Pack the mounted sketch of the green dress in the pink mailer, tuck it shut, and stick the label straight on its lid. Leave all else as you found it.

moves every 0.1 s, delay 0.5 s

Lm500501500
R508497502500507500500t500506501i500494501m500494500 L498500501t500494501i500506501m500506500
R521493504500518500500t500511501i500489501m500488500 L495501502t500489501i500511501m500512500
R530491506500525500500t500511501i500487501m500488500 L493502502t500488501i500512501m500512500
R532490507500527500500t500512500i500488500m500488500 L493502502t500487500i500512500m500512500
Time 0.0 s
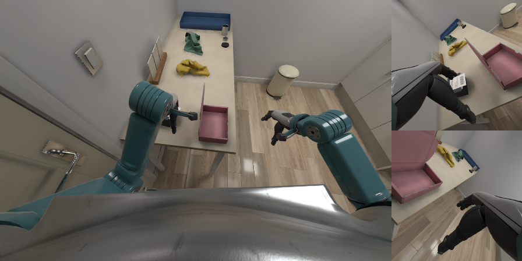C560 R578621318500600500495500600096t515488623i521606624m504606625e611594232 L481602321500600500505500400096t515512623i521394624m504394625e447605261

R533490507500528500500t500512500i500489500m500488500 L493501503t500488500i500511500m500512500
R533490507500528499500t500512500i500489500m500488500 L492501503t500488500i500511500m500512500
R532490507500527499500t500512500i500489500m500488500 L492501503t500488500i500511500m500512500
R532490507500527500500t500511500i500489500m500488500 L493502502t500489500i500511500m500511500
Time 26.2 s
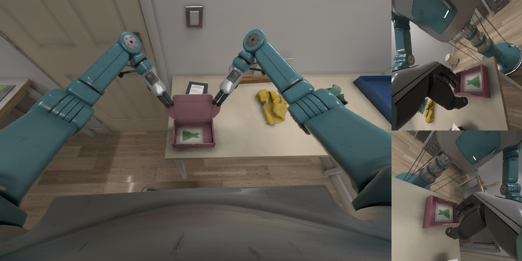C560 R528607349480597514441499420038t515520624i521573625m504574626e578569302 L468608347519597515436500577038t515480624i521427625m504426625e421565296

R500520501t500504500i500496500m500494500 L500520501t500496500i500504500m500504500
R500515501t500504500i500496500m500494500 L500515501t500496500i500504500m500504500
R500510501t500504500i500496500m500494500 L500510501t500496500i500504500m500504500
R500505501500502500500t500504500i500496500m500494500 L500505500500499500500t500496500i500504500m500504500
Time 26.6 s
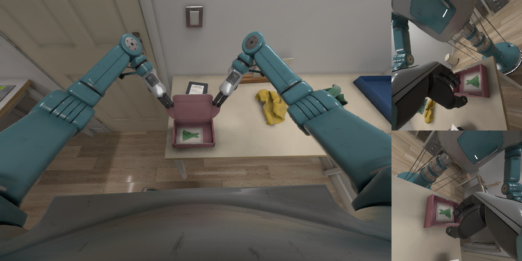C560 R528612349481597515441500420030t515525624i521570625m504568626e578571301 L467612347519597515436500577031t515476624i521430625m504430625e422567296

R500502500500504500500t500504500i500496500m500494499 L500502500500496500500t500496500i500504500m500504500
R499501498500506500500t499500500i500496500m500499499 L501500498500493500500t500496500i500504500m500504500
R499500497500509500500i500496500 L501500497500492500500t500496500i500504500m500504500
R499500495500511500500t500500499i500495500 L501500495500490500500t500501500i500504500m500504500
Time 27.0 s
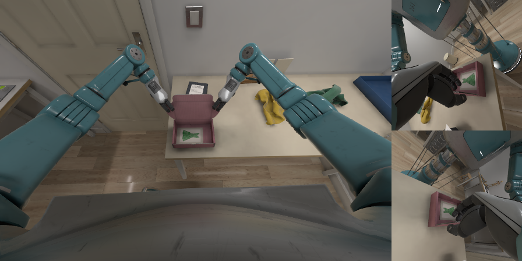C560 R528619349480597515441500420019t515529624i521565625m504561626e576572300 L467619347519597516436500577021t515471624i521435625m504434625e423569295

R498500495500513500500i500495500 L502500495500487500500i500504500m500499500
R497500494500515500500t501501500i500495500 L503500494500485500500i500504500
R497500493500517500500i500495500 L504500494500483500500i500505500
R496500493500518500500i500495500 L505500493500481499500i500505500
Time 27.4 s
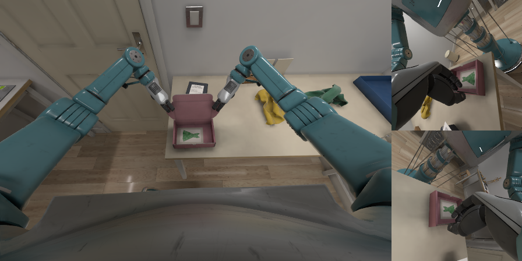C560 R528619348482597517432500427015t514529625i521560625m504559625e579575298 L468619346517597518429500570013t515468625i521441625m504439625e421571293

R494500493500519501500t502509498i500497498m500498499 L506500493500481499500t501497499e483509486
R493500494500519501500t504522494i499491496m500495498 L507500494500481500500t502485496i499506497m500504498
R492500495500519501500t505533488i499486492m501491496e511508487 L507500495500481500500t504473491i499511494m500507497
R492499496500520500500t505532487i499486493m501490496 L509500496500481499500t505466486i499515491m500509496
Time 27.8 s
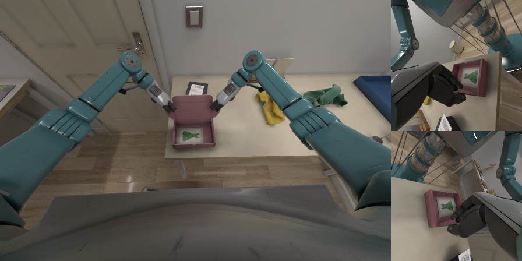C560 R527619346486597520419501441015t513527625i521554626m504560625e585580293 L469619344513597521416499555015t514471625i521445625m504438625e414576288

R492500496500520500500t504526489i499487493m501489495 L509500497500480499500t505473488m500509496
R491500497500519501500 L510500498500480499500t505475489m500509496
R490500498500519501500i499486492m500494497 L510500498500481500500i500512494
R490500499500519500500m499496499 L510500499500481500500m500506498
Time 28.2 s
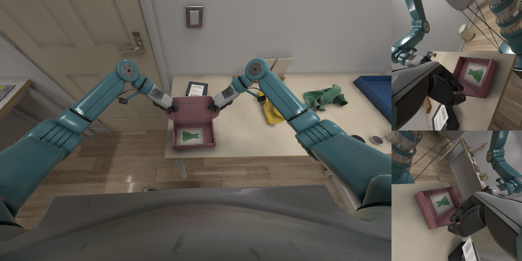C560 R525619344493597523405500469001t514536623i521546622m504557624e590584287 L471619342505597524403499526003t514465623i520453622m505440624e408579282

R489500499501519500500i500485492m499497499 L510499500500481500500i500513493
R489500500501519500500 L510499501500481499500
R490500501500519501500 L510500502501480500500i500514492m500502499
R490500502500519501500m500499500 L510500504501480500500
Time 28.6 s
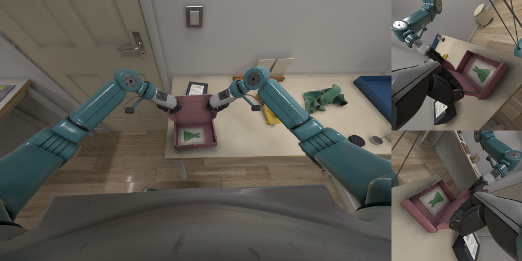C560 R522619343500597524400500498000t514536623i520547623m505552622e591587283 L474619341499597524400499498000t514463623i519452622m504444623e406582278

R490500503500518500500 L510500504500482500500
R491500503500514500500t502526488m501497498 L509499504500486500500m500499500
R491500503500508500500 L508499504500491500500
R493501501
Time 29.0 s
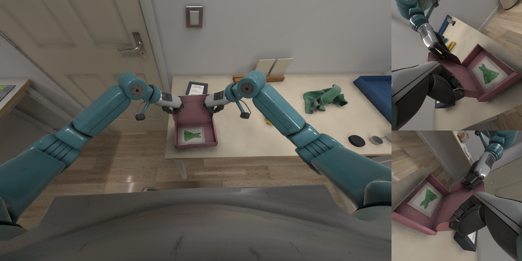C560 R519619343505597524403500523000t515536623i520548623m504550622e589591280 L477619341493597523404500472000t515463623i520452623m504446622e408585276

hold
R496501498499500500500t504526489i499483491m499500500 Lt508475489i500515492m500497502
hold
hold
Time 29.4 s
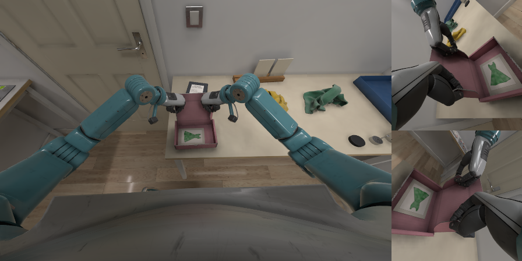C560 R517619345510597523409500543000t514536623i520548623m505549622e585593280 L479619343488597522412500453000t512463623i519452622m505448622e411588276

R499501497499494500500t504520492i499488493m500499499 L501500498500505500500t506481493i500512494
R503501496500489500500t502505498i499499499m500499499 L497500496500511500500t501493498i500504498m499500500
R507501496500484500500t501498501i500503501 L494500496499516500500t499501500i501500500m500501499
R509500497500480499500t501496501i501503501m501500500 L492501497499519500500t500501500i501499500m500500499
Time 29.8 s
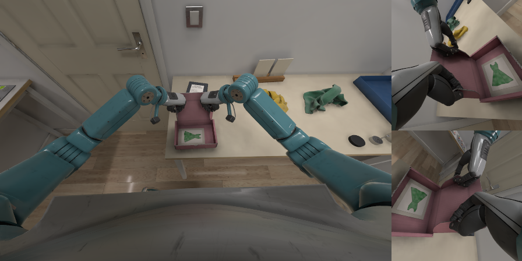C560 R517619345511597523410500544000t512535623i521547623m505549622e585593280 L479619343488597522412500452000t512463623i520453622m505448622e412588276

R509500498500479499500t501496500i501504501m500501499 L491501498500521500500t500501500i500498500m501499500
R509500499499479500500t501497500i501504501m500502500 L491500498500521500500t501501499i500497500m500498500
R509500499499480500500t501495500i501509501m500507501 L491500499500520501500t501505500i500491501m500493501
R509499500500481500500t502490500i500516501m500514502 L491500500500519501500t503512500i501483502m500486502
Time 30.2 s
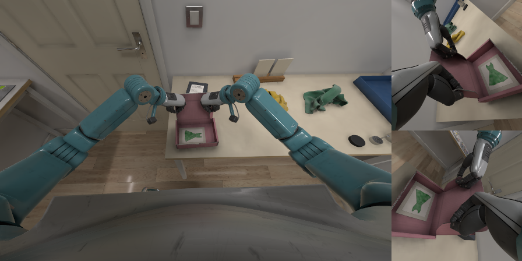C560 R518619343506597524404499527000t512535623i520547623m504550622e588592280 L478619341492597523405500468001t511465623i520452623m505446623e409586276

R507495501500484500500t503490500i500515501m500514502 L492499499500516500500t503517501i501478502m500482502
R505488501500488500500t502495500i500510501m500510502 L493498497499511499500t502515501i501479502m499483502
R503478501500494499500t501501501i500505501 L492501490495504497500t501509501m499489501
R501470500499500500500t500503501m500502501 L489503484491498494500m499494500
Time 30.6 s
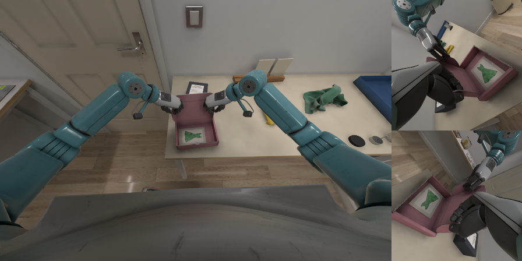C560 R522619342499597525400500497010t513529624i521554624m504555622e592587282 L475619341499597525400500498011t512469623i520446623m505442623e406582278

R497465498497513502500 L487505480489495492500
R494463496494526505500 L487506480489495491500i500499500m500499500
R492468498492532506500e497503499 L488508481490495492500
R489477501492533507500 L490510482491496494500
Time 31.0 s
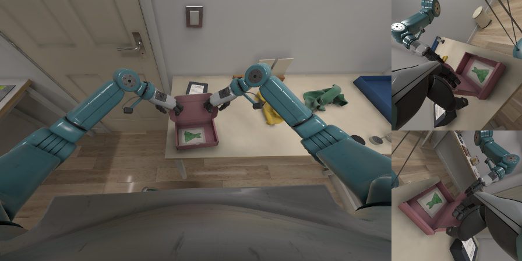C560 R523614343496597525401500483030t515522624i521567625m504567625e592584286 L472619339504597522401502511046t515485624i521423626m504423625e404581278

R486486504492533507500 L493513485493497495500
R484491506492533507500 L495515487496498497500
R484495508493533507500 L497516489498499498500
R483497508493532507500 L499516491
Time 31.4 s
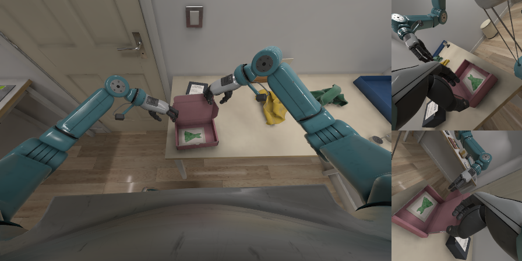C560 R521599342497598518401494514028t515525625i521568625m504568625e593582287 L467621330515599508401515502050t515486624i521421626m504421625e399583271

R483498508492532507500 L500517493
R483499508492533506500 L500517493
R483499508493533506500 L500517493
R483498508493533507500e471500507 L500516493
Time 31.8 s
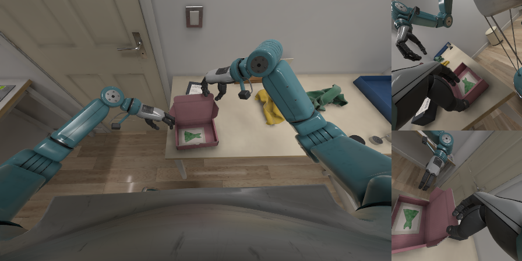C560 R515595344494599509420490559028t515525625i521568625m504568625e586585287 L465627324521598501402521498050t515486624i521421626m504421625e397586265

R484498508492533507500e479491513 L500516492
R485498508493530506500e486484516 L500515493
R491499505496519503500e492488511 L500509496
hold
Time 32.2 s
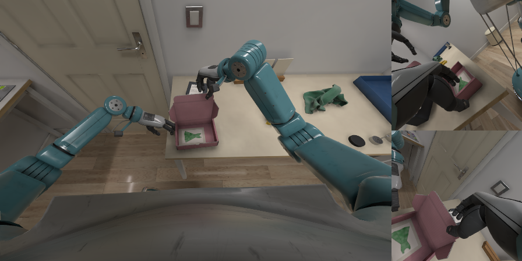C560 R506594347486599502463493593028t515525625i521568625m504568625e574588289 L465635320521598501402521498050t515486624i521421626m504421625e397588262

R500500500500501501500
L500500500
R500501500500499500500t500504500i500497500m500498500 L501500499499499500500
R500507500500494500500t500506500i500495500m500496500e509498500 L508500494499494500500
